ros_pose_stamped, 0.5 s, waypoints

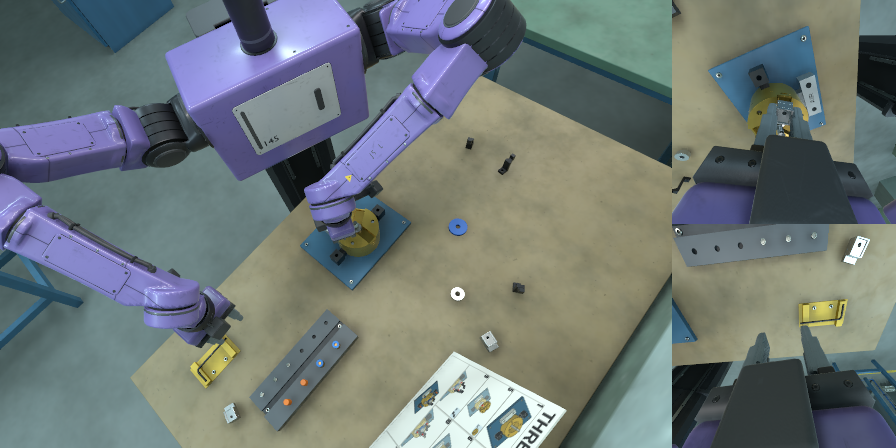R 399 -311 131, 0 0 -100, 45 -89 0, 47. L 306 -9 100, -17 3 -98, -97 15 17, 22. Base. Camera 678 -68 898, -44 6 -90, 43 89 -15
right_pose: {position: {x: 0.3989, y: -0.3114, z: 0.1307}, orientation: {x: -0.973, y: -0.232, z: 0.000, w: 0.000}}
right_gripper: {position: 0.0467}
left_pose: {position: {x: 0.3058, y: -0.0094, z: 0.1003}, orientation: {x: 0.648, y: -0.757, z: -0.067, w: 0.056}}
left_gripper: {position: 0.0217}
base: {forward: 0.0000, left: 0.0000, turn_left: 0.000}

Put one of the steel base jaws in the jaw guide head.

right_pose: {position: {x: 0.3988, y: -0.3114, z: 0.1307}, orientation: {x: -0.973, y: -0.232, z: 0.000, w: 0.000}}
left_pose: {position: {x: 0.3059, y: -0.0096, z: 0.0947}, orientation: {x: 0.648, y: -0.756, z: -0.067, w: 0.056}}
left_gripper: {position: 0.0129}
